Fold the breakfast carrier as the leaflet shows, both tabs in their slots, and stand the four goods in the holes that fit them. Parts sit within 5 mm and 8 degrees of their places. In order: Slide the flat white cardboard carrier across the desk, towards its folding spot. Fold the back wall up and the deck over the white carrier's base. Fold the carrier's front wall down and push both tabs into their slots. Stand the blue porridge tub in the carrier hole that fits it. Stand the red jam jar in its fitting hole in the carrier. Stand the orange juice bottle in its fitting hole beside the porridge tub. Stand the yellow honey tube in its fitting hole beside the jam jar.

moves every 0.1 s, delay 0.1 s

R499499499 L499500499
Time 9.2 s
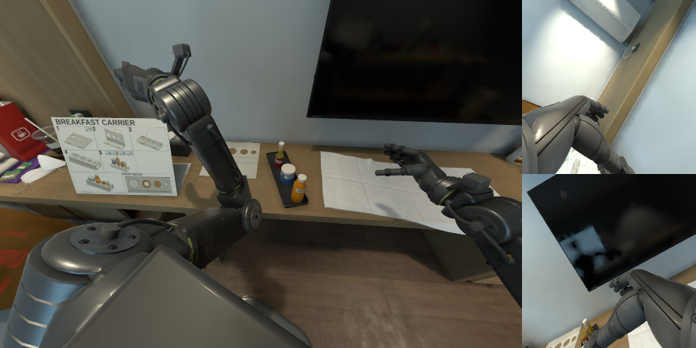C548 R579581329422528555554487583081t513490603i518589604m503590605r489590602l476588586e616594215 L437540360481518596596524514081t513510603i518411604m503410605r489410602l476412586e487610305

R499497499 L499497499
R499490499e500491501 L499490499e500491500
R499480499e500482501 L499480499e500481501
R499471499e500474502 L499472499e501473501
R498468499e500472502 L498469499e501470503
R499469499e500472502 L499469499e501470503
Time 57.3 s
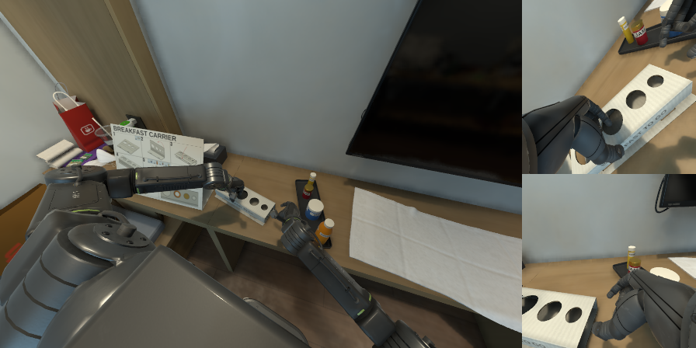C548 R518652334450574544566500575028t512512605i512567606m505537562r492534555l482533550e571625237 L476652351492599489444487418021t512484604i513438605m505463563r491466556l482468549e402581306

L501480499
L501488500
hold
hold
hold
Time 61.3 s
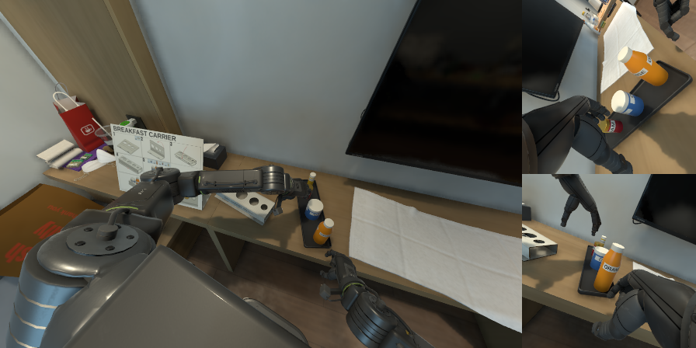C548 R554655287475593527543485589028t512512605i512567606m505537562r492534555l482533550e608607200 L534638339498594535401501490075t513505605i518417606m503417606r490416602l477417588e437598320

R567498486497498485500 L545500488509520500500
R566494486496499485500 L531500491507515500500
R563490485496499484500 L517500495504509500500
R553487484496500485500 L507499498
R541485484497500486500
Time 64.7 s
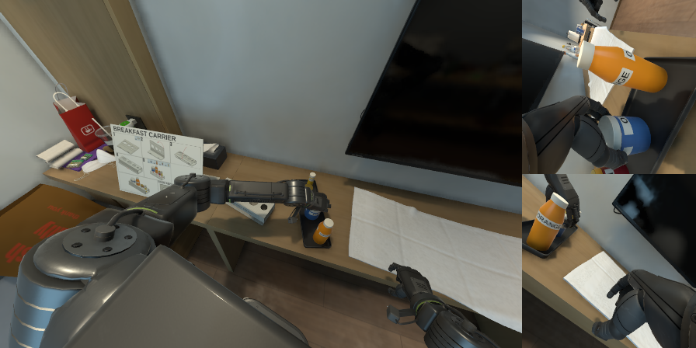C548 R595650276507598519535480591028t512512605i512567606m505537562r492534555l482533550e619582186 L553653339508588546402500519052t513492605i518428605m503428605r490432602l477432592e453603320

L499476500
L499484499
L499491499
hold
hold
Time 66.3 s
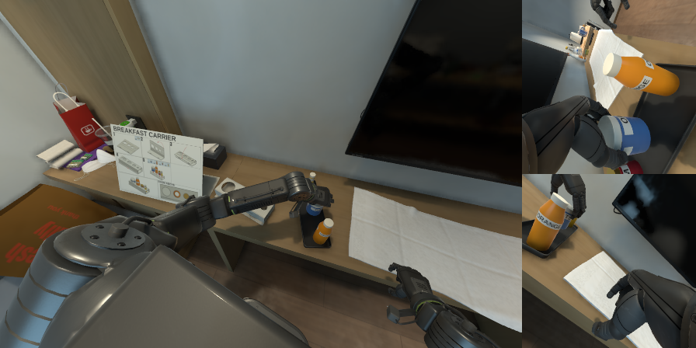C548 R595650276507598519535480591028t512512605i512567606m505537562r492534555l482533550e619582186 L553645339509588546402500519052t513493605i518428605m503428605r490432602l477432592e455615309

hold
L487494504501498499500
L473489510501495499500
L456483517500491500500
L447480520500489500500
L442479522500488500500
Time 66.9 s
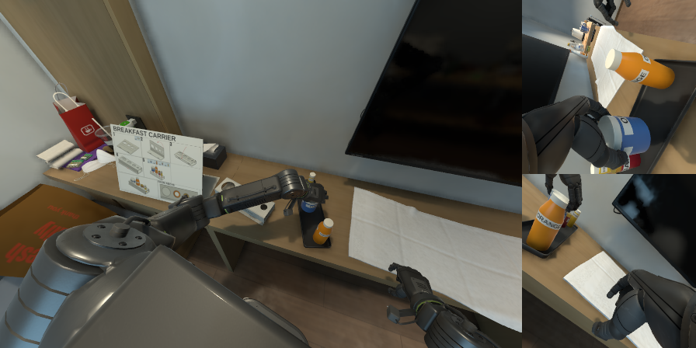C548 R595650276507598519535480591028t512512605i512567606m505537562r492534555l482533550e619582186 L546642342507588547401500514052t513493605i518428605m503428605r490432602l477432592e449614310

L440480523500487500500
L439481523500486500500
L439483523500485500500
L438485523500484501500
L438487522500482501500
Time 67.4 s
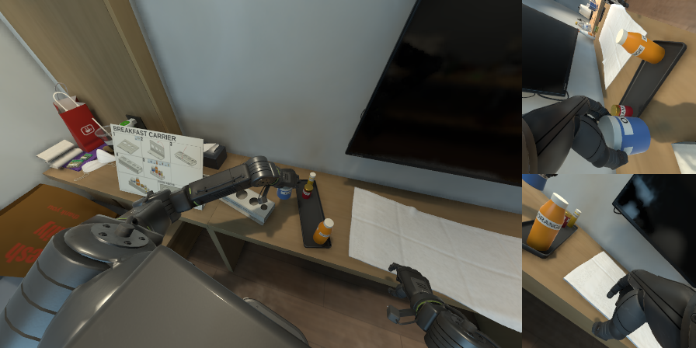C548 R595650276507598519535480591028t512512605i512567606m505537562r492534555l482533550e619582186 L521634351498588548400501495052t513493605i518428605m503428605r490432602l477432592e429608309

L437490522500481501500
L436494521500480500500
L435498520500480500500e461478483
L435501518500480500500
L435505516500479501500
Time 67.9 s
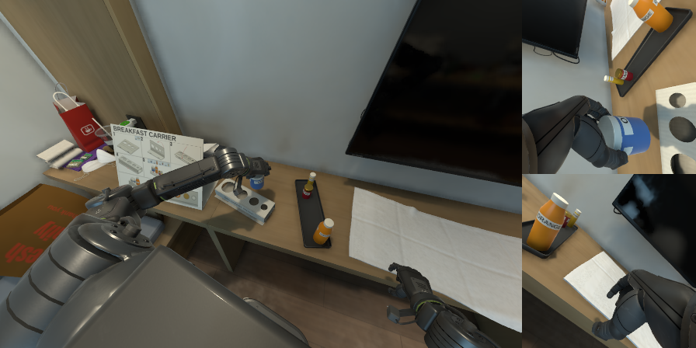C548 R595650276507598519535480591028t512512605i512567606m505537562r492534555l482533550e619582186 L494630361486588545405501468052t513493605i518428605m503428605r490432602l477432592e411598304

L437508514501479501500
L444512512501481501500
L454516509500485501500
L470522505500490501500
L484525502t499479497m501506499r500502501
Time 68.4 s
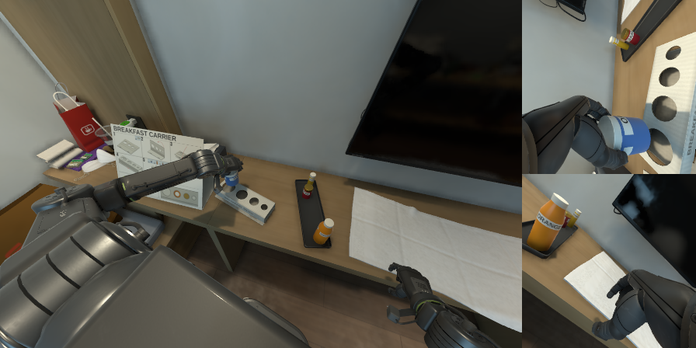C548 R595650276507598519535480591028t512512605i512567606m505537562r492534555l482533550e619582186 L469634367474588539418501443052t513493605i518428605m503428605r490432602l477432592e398589297

L494521500
L498513499
hold
L500501499
hold
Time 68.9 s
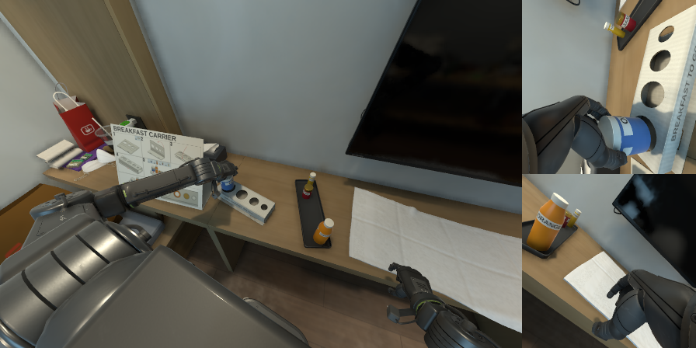C548 R595650276507598519535480591028t512512605i512567606m505537562r492534555l482533550e619582186 L465642367471588538420500440052t512492605i518428605m504428605r489432603l477432592e398591295

hold
Lt502480497m500507499
hold
hold
hold
L500499499
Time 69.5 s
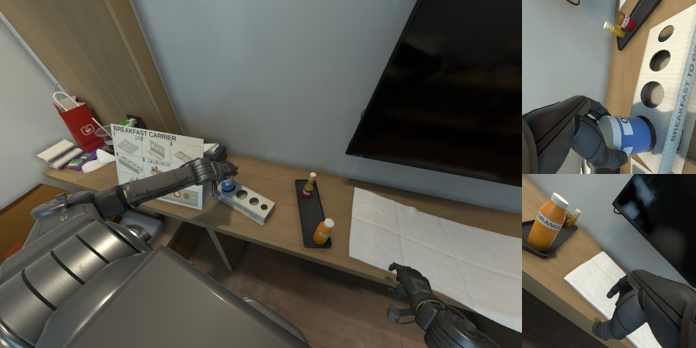C548 R595650276507598519535480591028t512512605i512567606m505537562r492534555l482533550e619582186 L465642367471588538420500440052t513493604i518428605m503428605r489432603l477432592e398592295

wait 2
L500500498
L501503498499499499500
L501505498
L500506499
L500506499499500500500
L500506499
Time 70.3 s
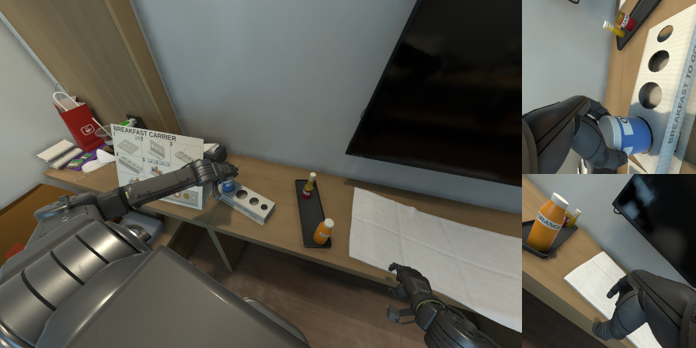C548 R595650276507598519535480591028t512512605i512567606m505537562r492534555l482533550e619582186 L465644367472588537421500439052t513493604i518428605m503428605r489432603l477432592e399593294

L500506499
L500506499
L499506499
L500506499
L500506499r501503499
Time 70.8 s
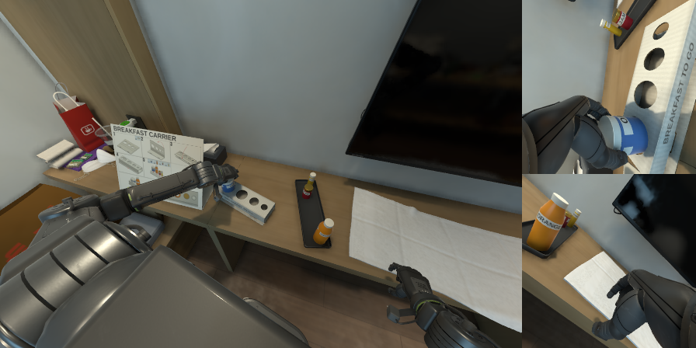C548 R595650276507598519535480591028t512512605i512567606m505537562r492534555l482533550e619582186 L465647367471589536421499439052t513493604i518428605m503428605r489432603l477432592e400594294

L500507499
L499506499
L499506499
L500506499
L500507499
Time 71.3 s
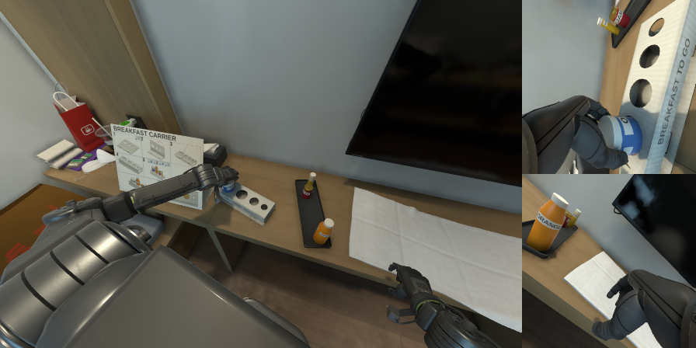C548 R595650276507598519535480591028t512512605i512567606m505537562r492534555l482533550e619582186 L465650367471589536421499439052t513493604i518428605m503428605r490433602l477432592e400596293

L500507499
L500506499
L500506499
L500506499
L499505499
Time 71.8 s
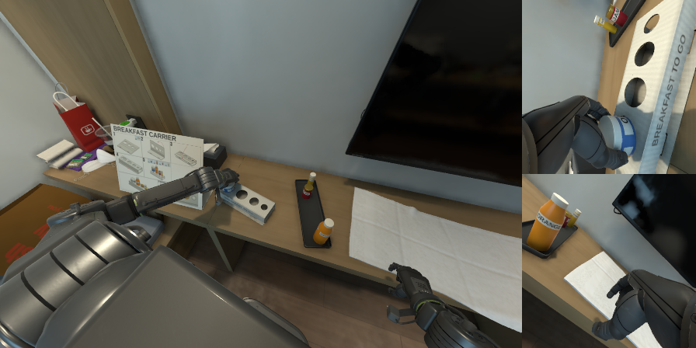C548 R595650276507598519535480591028t512512605i512567606m505537562r492534555l482533550e619582186 L465653367471589536421499439052t513493604i518428605m503428605r490433602l477432592e401598293

hold
hold
hold
L500499499
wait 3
L499500500t500487499i499508500m500504500r500501500
Lt500498500i500501500m500501500r500501500
Lt500501500i500499500m500499500r500499500l500499500
Lt500501500i500498500m500498500r500498500l500498500
Lt500501500i500498500m500498500r500497500l500497500
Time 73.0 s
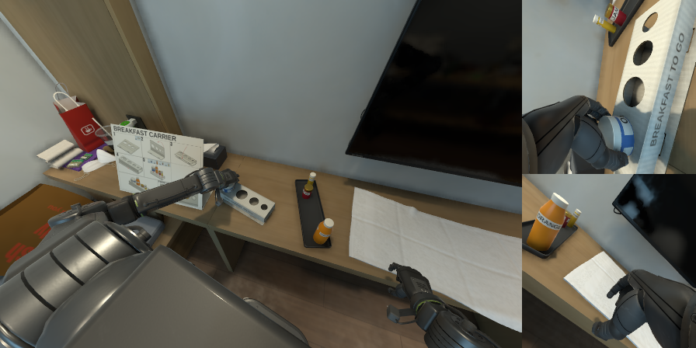C548 R595650276507598519535480591028t512512605i512567606m505537562r492534555l482533550e619582186 L465654367471589536421499439056t513495604i518427605m503427605r490432602l477431592e402599293

Lt500502500i500497500m500497500r500497500l500497500
L500499499t500508500i500493500m500493500r500490500l500493499
Lt500508500i500493500m500493500r500488500l500491498
hold
Lt500502500l500495498
L500497498
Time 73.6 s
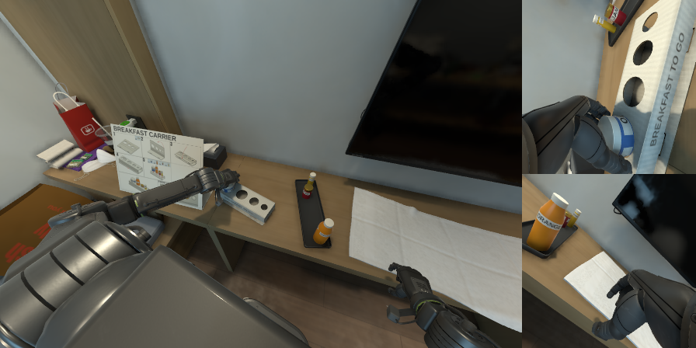C548 R595650276507598519535480591028t512512605i512567606m505537562r492534555l482533550e619582186 L465654367471589536421499439072t513503604i518419605m503419605r490419602l477420590e402599293

L501491497
L502484495
L503476494
L504471493
L505469493
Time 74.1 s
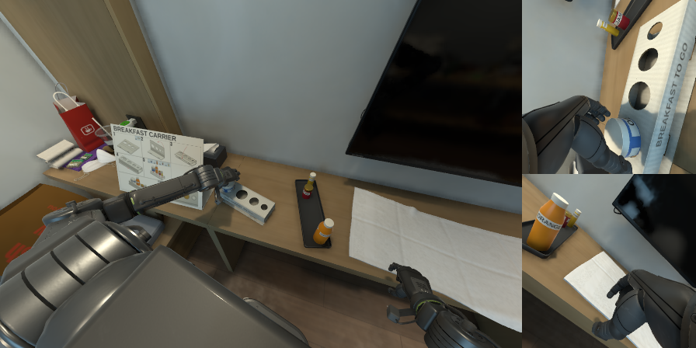C548 R595650276507598519535480591028t512512605i512567606m505537562r492534555l482533550e619582186 L466648366472589536421500439072t512503604i518419605m503419605r490418602l477419589e401596293

L504472494
L503481496
L501489498
hold
hold
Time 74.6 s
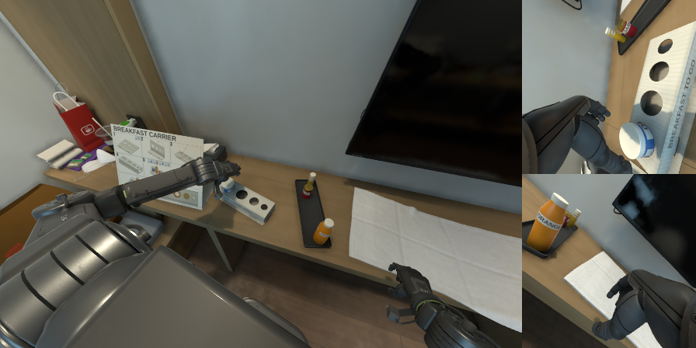C548 R595650276507598519535480591028t512512605i512567606m505537562r492534555l482533550e619582186 L468640364472589537421500439072t512503604i518419605m503419605r490418602l477419589e399592295

hold
L514499497500504500500t500498500i500501500m500502500r500501500l500502501
L529499496500509500500t500495500i500505500m500505500r500504500l500505502
L547498495500514499500t500495500
L557498495501516499500t500495500i500505500m500505500r500504500
L563498493501518499500t500495500i500504500m500504500r500504500
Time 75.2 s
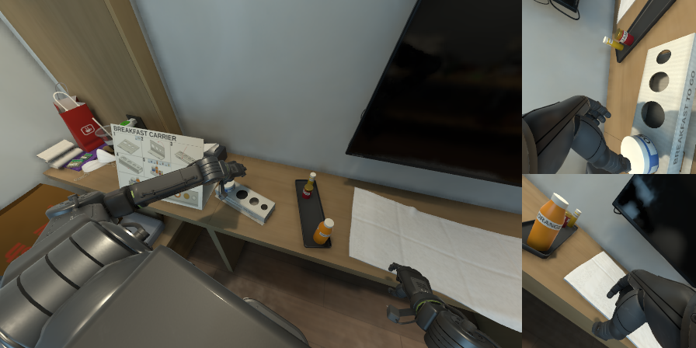C548 R595650276507598519535480591028t512512605i512567606m505537562r492534555l482533550e619582186 L476639364474589538416499446064t513499605i518423605m503423605r490421602l477423591e403596297

L566498493500519500500t500494500m500502500r500505500l500501500
L566498493500520500500t500498500m500502500r500501500
L566498494500520499500t500494500i500503500m500502500r500502500
L566499493500520499500t500501500i500501500m500501500
L565499494500519499500
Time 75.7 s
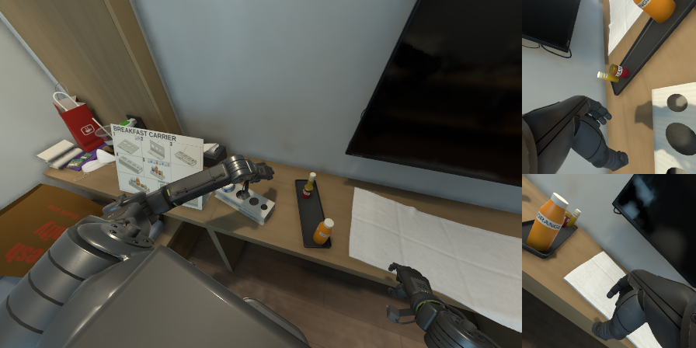C548 R595650276507598519535480591028t512512605i512567606m505537562r492534555l482533550e619582186 L503639361486589544404499470054t513493605i518427605m503427605r490425602l477425591e420606305

L565499494500520499500i500499500
L565499494500520499500
L565500494501520499500
L563500495501519499500
L557499495500517499500
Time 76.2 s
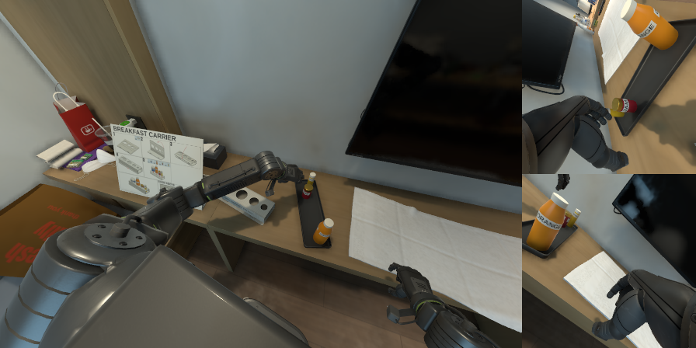C548 R595650276507598519535480591028t512512605i512567606m505537562r492534555l482533550e619582186 L532639359499589546400499499055t513494605i518427605m503427605r490427602l477425591e441609313

L547499496500514499500
L531499497500510499500
L516500498
L505499499
hold
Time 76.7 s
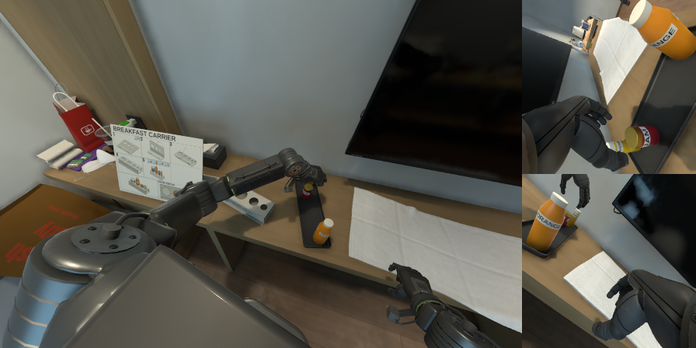C548 R595650276507598519535480591028t512512605i512567606m505537562r492534555l482533550e619582186 L550639358508589546402500518055t513494605i518427605m503427605r490427602l477425591e456608316

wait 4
L498500500
hold
hold
hold
L499511502500501500500
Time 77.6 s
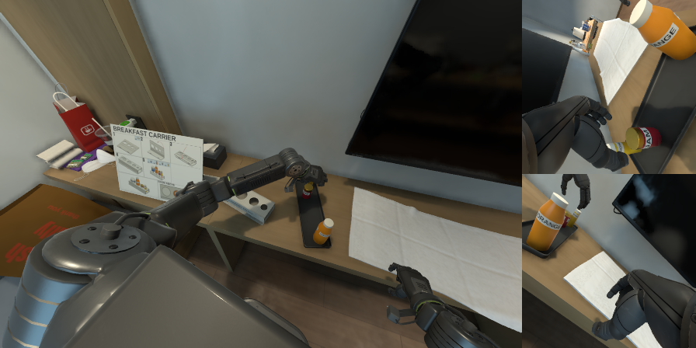C548 R595650276507598519535480591028t512512605i512567606m505537562r492534555l482533550e619582186 L551639358509588546402500518055t513494605i518427605m503427605r490427602l477425591e456608316

L499523505
L500532507
L500533507t500497500i500503500m500503500r500503500l500504500
L501528506t500492500i500508500m500508500r500508500l500509500
L500522504501500500500t500488500i500512500m500512500r500512500l500513500
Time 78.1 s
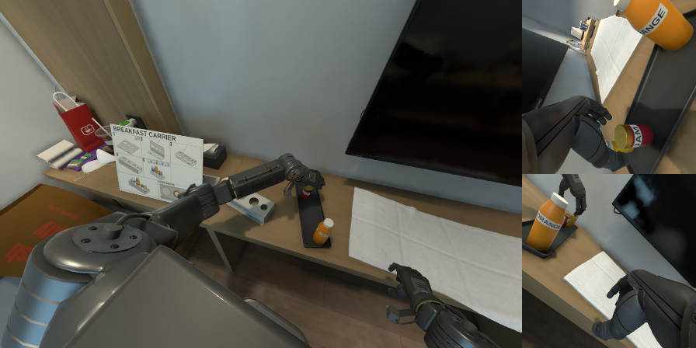C548 R595650276507598519535480591028t512512605i512567606m505537562r492534555l482533550e619582186 L551648360509589545402500519054t513494605i518427605m503427605r490427602l477426592e458609315

L499513502t500489500i500512500m500512500r500512500l500507500
Lt500498500i500501500m500501500r500506500l500504500
Lt501493498i500502499m500500499r500503500l500502500
L499500500t502485497i500506499m500501499
Lt502481496i500510498m500504499
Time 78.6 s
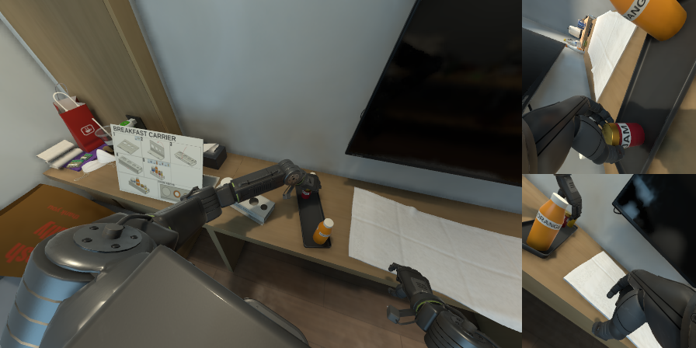C548 R595650276507598519535479591028t512512605i512567606m505537562r492534555l482533550e619582186 L551654361509588546402500519034t513484604i518437605m503437605r490440602l477438592e459611314

Lt501484496m500505499
Lt501482495i499514497m501509498r500503500l500504500
Lr500504500
hold
L499492499
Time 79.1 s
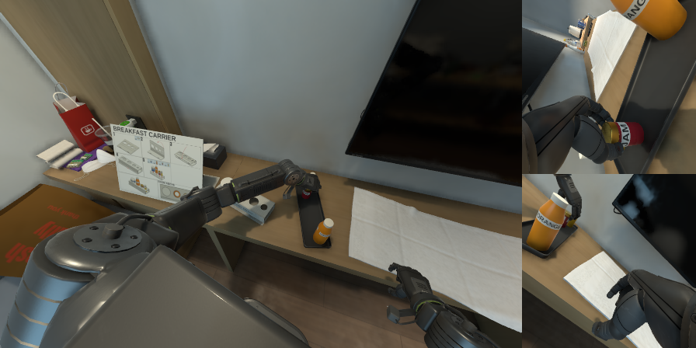C548 R595650276507598519535480591028t512512605i512567606m505537562r492534555l482533550e619582186 L551654362509588546402500519030t513481604i517438605m503438605r490443602l477442592e459611314

L498479499
L488469497
L472466494500499500500
L456470490500498500500
L445475488500497500500
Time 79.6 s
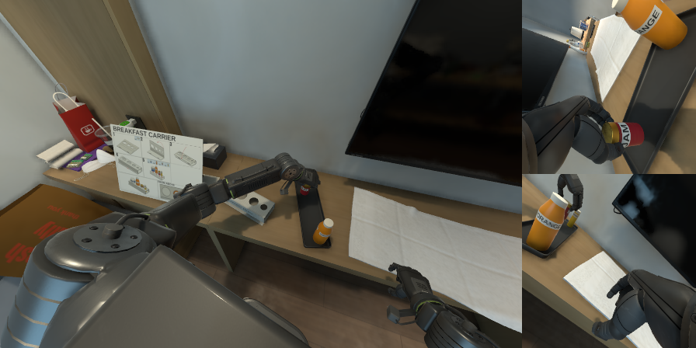C548 R595650276507598519535480591028t512512605i512567606m505537562r492534555l482533550e618582186 L546645360509588546402500518030t513481604i517438605m503438605r490444602l477443592e454609315

L440479487500495500500
L439482487500494500500
L438484486499493500500
L438486486499493500500
L438488485499492500500
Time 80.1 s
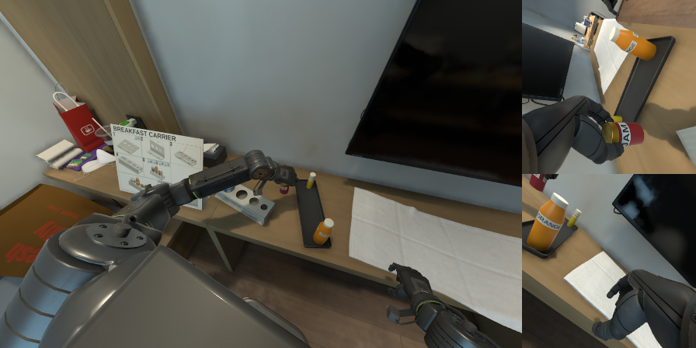C548 R595650276507598519535480591028t512512605i512567606m505537562r492534555l482533550e619582186 L521636355506588547401501511030t513481604i517438605m503438605r490444602l477443592e430605312

L438491485500492500500t500481495m500507498
L442494486500492500500
L449497487500494501500
L462499490499496501500
L477499494
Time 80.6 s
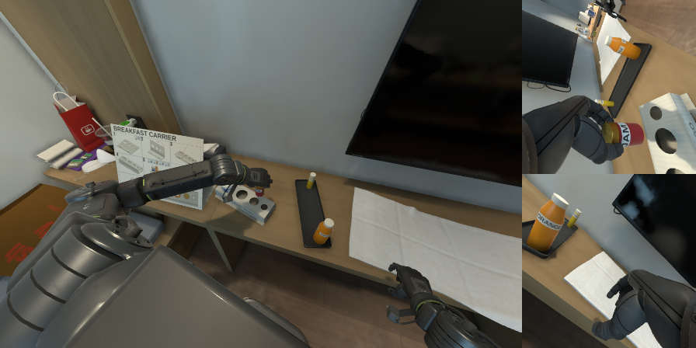C548 R595650276507598519535479591028t512512605i512567606m505537562r492534555l482533550e619582186 L498633350501588548400501500030t513481604i517438605m503438605r490444602l477443592e407593304

L489500497
L496500498500499500500
L498500499
L499499499
hold
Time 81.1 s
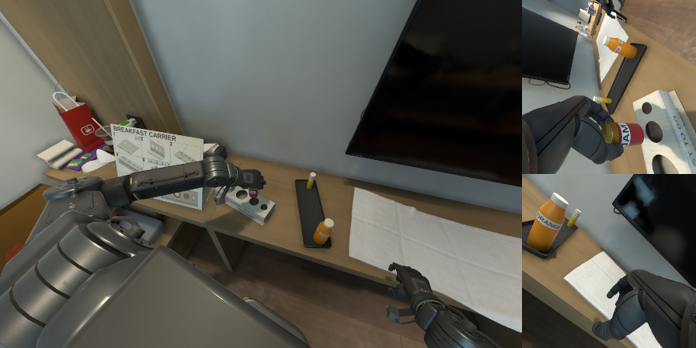C548 R595650276507598519535480591028t512512605i512567606m505537562r492534555l482533550e619582186 L493634349500588547400501498030t513481604i517438605m503438605r490444602l477443592e401587302

hold
L500508498500500501500
L500517498
L499523497
L499523498
L499517498
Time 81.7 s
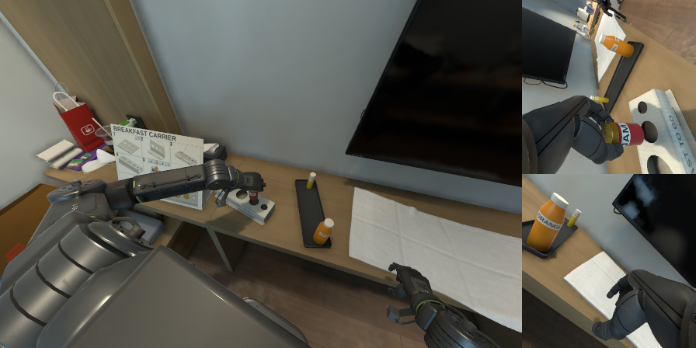C548 R595650276507598519535480591028t512512605i512567606m505537562r492534555l482533550e619582186 L493638348499588547400500498030t513481604i517438605m503438605r490444602l477443592e402590301

L500510499
hold
hold
hold
hold
hold
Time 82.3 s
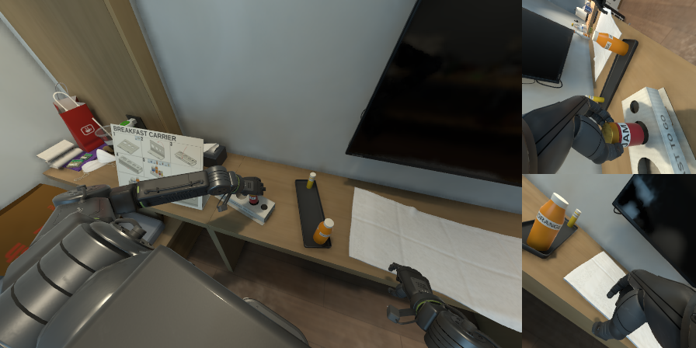C548 R595650276507598519535480591028t512512605i512567606m505537562r492534555l482533550e619582186 L493643348499588547400500498030t513481604i517438605m503438605r490444602l477443592e403592300

hold
L500499499
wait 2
L500500498500499500500
L501502498499499500500t499481495i500513497
L501504498
L500506498
L500507499t501481495i500512497r500503499
L500507499
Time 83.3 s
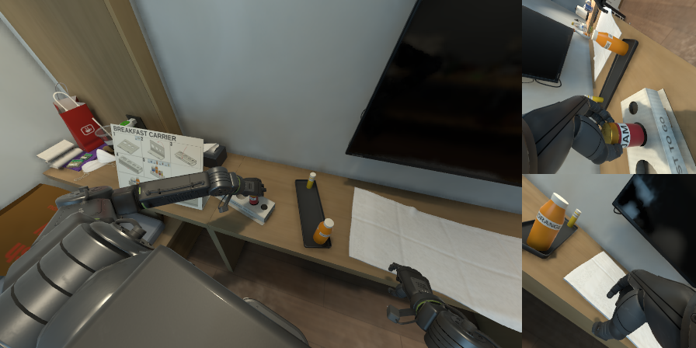C548 R595650276507598519535480591028t512512605i512567606m505537562r492534555l482533550e619582186 L494644348499589546400500497030t511482604i518439605m503438605r490444603l477443592e403593300

L500506499
L499506499
L499506499
L499506499
L500506499
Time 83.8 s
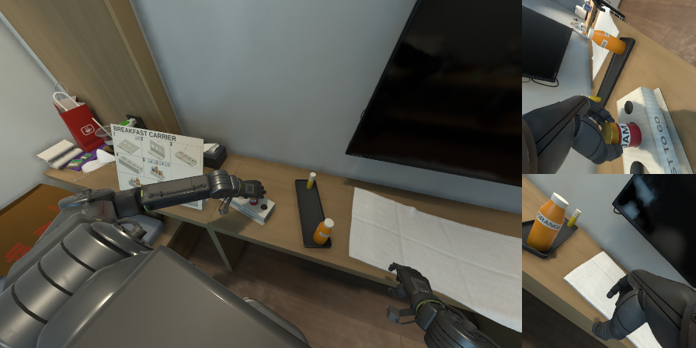C548 R595650276507598519535480591028t512512605i512567606m505537562r492534555l482533550e619582186 L494647348499589546400500497030t511482604i519439605m503438605r490445602l477443592e404595300

L500506499t503481495r500501499
L500506499
L500506499
L500506499
L499506499
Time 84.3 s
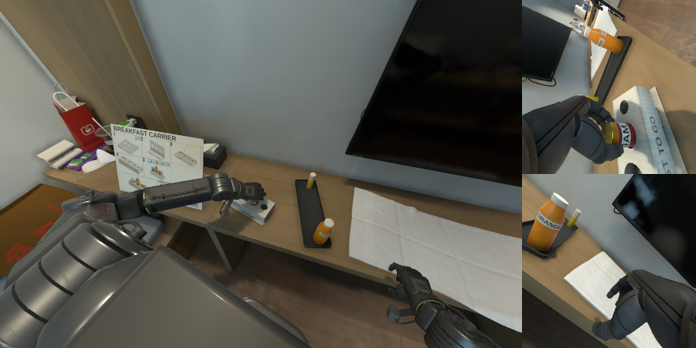C548 R595650276507598519535480591028t512512605i512567606m505537562r492534555l482533550e619582186 L494650348499589546400500497030t512482604i519439605m503439605r490445601l477443592e404596299

L499506499
L499506499
L500506499
L500506499
L500505499
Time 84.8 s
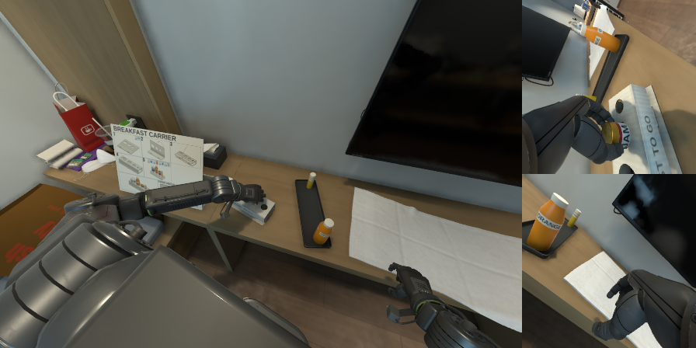C548 R595650276507598519535480591028t512512605i512567606m505537562r492534555l482533550e619582186 L494653348499589546400500497030t513482604i519439605m503439605r490445601l477443592e405598298

hold
hold
L499501499
hold
hold
L500499499
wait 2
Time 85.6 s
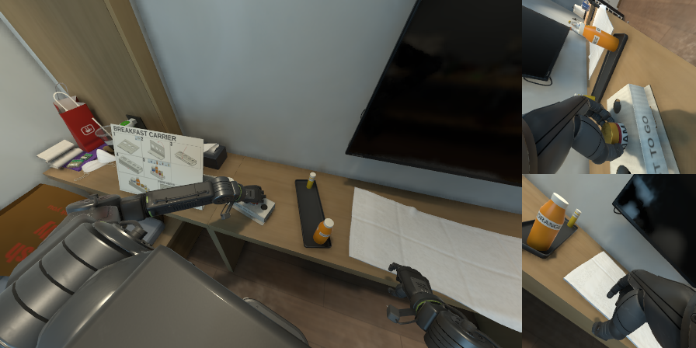C548 R595650276507598519535480591028t512512605i512567606m505537562r492534555l482533550e619582186 L494654348499589546400500497030t512482604i519439605m503439605r490445601l477443592e405598298

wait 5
Lt502486497i499508499m500505499
Lt501496500i500502500m500502500
Lt500501500i500499500m500499500r500499500l500499500
Lt500501500i500499500m500499500r500498500l500498500
Lt500501500i500498500m500498500r500497500l500497500
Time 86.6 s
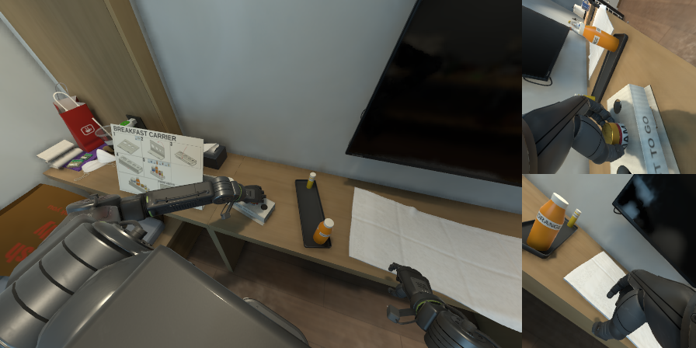C548 R595650276507598519535480591028t512512605i512567606m505537562r492534555l482533550e619582186 L494654348499589546400500497033t512484605i519438605m503438605r490445601l477442592e405598298

Lt500502500i500498500m500497500r500497500l500497500
Lt500507500i500494500m500494500r500491500l500492500
Lt500509500i500493500m500493500r500488501l501489500
Lt500507500i499494500r500488501
hold
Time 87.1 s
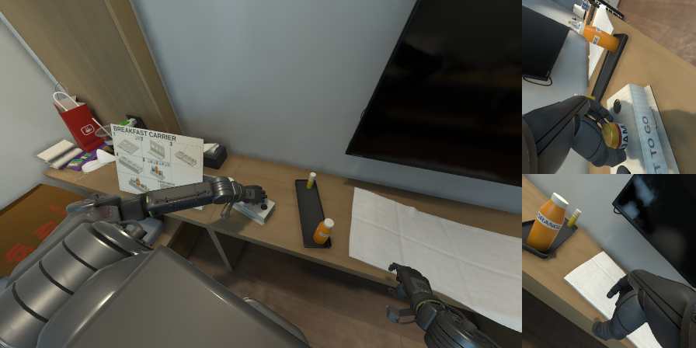C548 R595650276507598519535480591028t512512605i512567606m505537562r492534555l482533550e619582186 L494654348499589546400500497047t512491605i519431606m503431605r489434602l477432592e405598298

Lr500497500l500498500
Lt501500500l499498500
L499498499l499498500
L499492497
L499485496
L499477493
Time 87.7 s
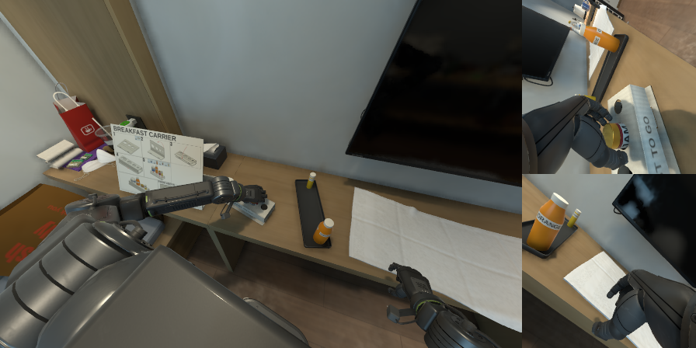C548 R595650276507598519535480591028t512512605i512567606m505537562r492534555l482533550e619582186 L494653347499589546400500497051t513493605i518429605m503429605r489429602l476427592e405598298

L500472492
L500470492
L500472492
L500479494
L500487497
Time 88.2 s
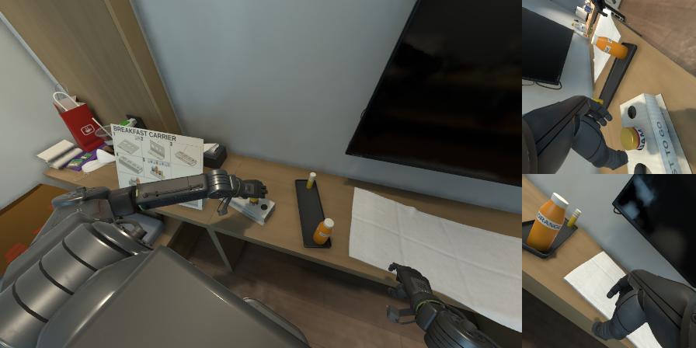C548 R595650276507598519535480591028t512512605i512567606m505537562r492534555l482533550e619582186 L494642344498589546400500497051t513493605i518429605m503429605r489429602l476427592e402593300

hold
hold
hold
L500500498500502500500i500499500m500499500r500499500l500499500
L504499497500511500500t500506500i500493500m500493500r500493500l501497500
L508499496500521500500t500507500l501496499
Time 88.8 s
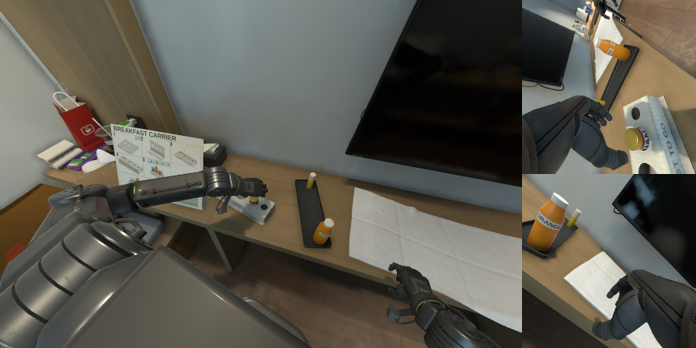C548 R595650276507598519535480591028t512512605i512567606m505537562r492534555l482533550e619582186 L494640344499589546400500499052t513493605i518429606m503429605r489428602l476426592e402591300

L512497496500528500500
L515495496500531500500l500497499
L518491495500532500500
L523487493500532499500
L530481489500531499500
